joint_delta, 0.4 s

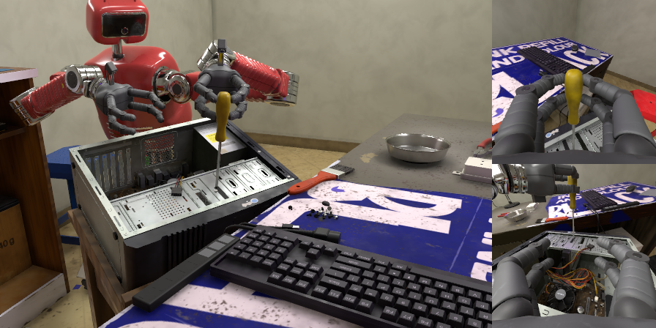R joints 108 -18 -66 67 67 -39 103, 584 411 867, 22 93 -31, 96 -27 -13, 70, tips 18 -43 146, 18 43 147, -18 43 147, -18 -43 147. L joints 24 91 21 105 -139 58 -32, 654 651 924, 83 48 -27, 51 -85 7, 19, tips 19 17 145, 18 -18 145, -18 -17 146, -18 17 145. Torso joints 99. Camera 1417 1043 1104, -86 -39 -33, -41 91 -2

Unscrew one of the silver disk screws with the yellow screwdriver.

R498500499500500501499501t500499501i500500500m500500500r500500500 L516357619391849386031485t500474487i502537478m502537478r502463478 T501
